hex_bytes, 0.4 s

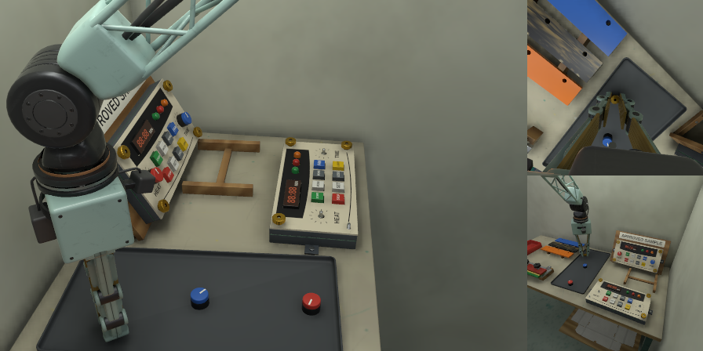R -210 568 494, 0 100 0, -45 0 89, 20. Base. Camera 604, 0 56 83, 100 0 0

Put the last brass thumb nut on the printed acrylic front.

609815571800800800F03800800800
